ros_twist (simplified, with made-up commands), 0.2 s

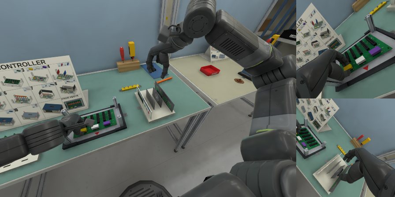R 442 -220 271, 0 0 -100, 94 34 0, 46, tips 15 16 124, 24 77 125, 6 78 125, -10 40 66, -21 40 60. L 444 149 42, 9 0 -100, -100 -1 -9, 14, tips 15 -32 125, 24 -60 126, 6 -62 126, -10 -40 66, -21 -39 59. Base. Camera 99 -33 503, 65 -29 -70, -38 -92 2

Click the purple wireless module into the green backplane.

right_twist: {linear: {x: 0.000, y: 0.000, z: 0.000}, angular: {x: 0.00, y: 0.00, z: 0.00}}
right_gripper: {position: 0.046}
right_thumb: {thumb_x: 0.000, thumb_y: 0.000, thumb_z: 0.000}
right_index: {index_x: 0.000, index_y: 0.000, index_z: 0.000}
right_middle: {middle_x: 0.000, middle_y: 0.000, middle_z: 0.000}
right_ring: {ring_x: 0.000, ring_y: 0.000, ring_z: 0.000}
right_little: {little_x: 0.000, little_y: 0.000, little_z: 0.000}
left_twist: {linear: {x: 0.000, y: 0.000, z: 0.000}, angular: {x: 0.00, y: 0.00, z: 0.00}}
left_gripper: {position: 0.000}
left_thumb: {thumb_x: 0.010, thumb_y: -0.073, thumb_z: -0.028}
left_index: {index_x: -0.009, index_y: 0.025, index_z: -0.012}
left_middle: {middle_x: 0.000, middle_y: 0.045, middle_z: -0.017}
left_ring: {ring_x: 0.000, ring_y: 0.001, ring_z: -0.014}
left_little: {little_x: -0.002, little_y: 0.000, little_z: -0.015}
cmd_vel: {linear: {x: 0.000, y: 0.000}, angular: {z: 0.00}}
